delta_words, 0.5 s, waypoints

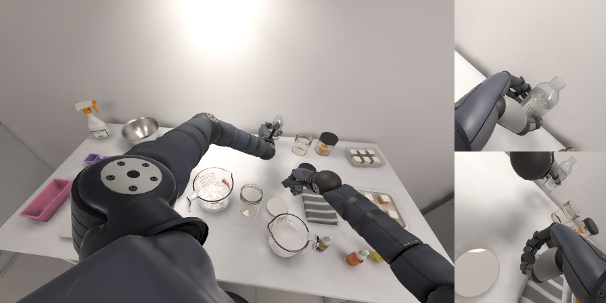R 263 625 396, 0 100 0, 0 0 100, 19, tips 15 28 124, 23 61 124, 6 64 125, -10 41 57, -22 40 52. L 239 579 709, 74 33 59, 62 0 -78, 43, tips 15 -18 124, 21 -76 125, 4 -76 125, -13 -73 122, -28 -72 109. Camera 1572, 0 72 69, 100 0 0

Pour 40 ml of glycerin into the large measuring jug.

R right 8 up 15 near 12 tipaway 1 tipleft 1 close 15t501519494i499492497m500489495r500500500l500500500 L left 6 up 17 near 11 tipnear 1 ccw 3 tipleft 1 close 15t501480496i500511498m500506499r500503499l500500500
